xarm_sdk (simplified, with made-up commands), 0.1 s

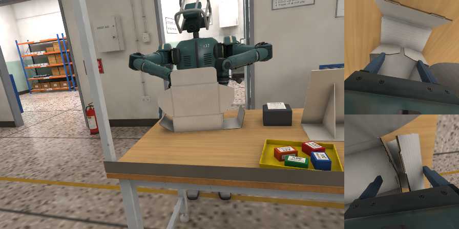R 522 -140 53, 5 -17 -98, -1 -99 17, 110. L 528 107 88, 0 -10 -100, 100 1 0, 86. Base. Camera 1680 51 414, -95 -15 -28, -13 99 -11
right.set_servo_cartesian([521.9, -140.2, 53.0, 170.1, -2.8, -0.2])
right.set_gripper_position(850)
left.set_servo_cartesian([527.5, 106.8, 88.1, 179.8, 5.7, 90.7])
left.set_gripper_position(662)
base.move(0.0, 0.0, 0.0)

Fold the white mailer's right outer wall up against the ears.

right.set_servo_cartesian([522.6, -120.6, 73.3, 185.6, -7.0, -1.0])
left.set_servo_cartesian([524.7, 107.5, 70.1, 180.1, 5.6, 90.7])
left.set_gripper_position(668)
base.move(0.0, -0.1, 0.0)
